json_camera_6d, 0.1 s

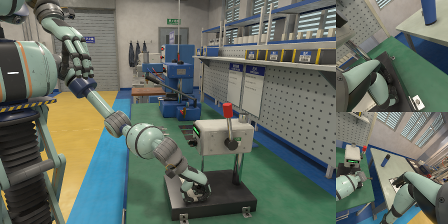R -243 -105 553, -1 96 27, 81 17 -57, 96, tips 15 -12 123, 21 106 124, 4 106 125, -13 107 122. L 95 306 717, -1 96 27, -99 3 -16, 6, tips 18 -31 107, 18 -60 108, 6 -43 71, -10 -40 63. Camera 538, 1 -96 -27
{"right": {"position": [-0.243, -0.105, 0.553], "rotation": [0.591, -0.216, 0.777, 0.807, 0.166, -0.567], "gripper": 0.096, "thumb": [0.015, -0.012, 0.123], "index": [0.021, 0.106, 0.124], "middle": [0.004, 0.106, 0.125], "ring": [-0.013, 0.107, 0.122]}, "left": {"position": [0.095, 0.306, 0.717], "rotation": [0.160, 0.263, -0.951, -0.987, 0.035, -0.156], "gripper": 0.006, "thumb": [0.018, -0.031, 0.107], "index": [0.018, -0.060, 0.108], "middle": [0.006, -0.043, 0.071], "ring": [-0.010, -0.040, 0.063]}}

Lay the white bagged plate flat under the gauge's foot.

{"right": {"position": [-0.243, -0.105, 0.553], "rotation": [0.591, -0.217, 0.777, 0.807, 0.166, -0.567], "gripper": 0.096, "thumb": [0.015, -0.012, 0.123], "index": [0.021, 0.106, 0.124], "middle": [0.004, 0.106, 0.125], "ring": [-0.013, 0.107, 0.122]}, "left": {"position": [0.106, 0.306, 0.716], "rotation": [0.148, 0.263, -0.953, -0.989, 0.032, -0.145], "gripper": 0.000, "thumb": [0.017, -0.034, 0.105], "index": [0.019, -0.055, 0.106], "middle": [0.006, -0.043, 0.071], "ring": [-0.010, -0.040, 0.063]}}
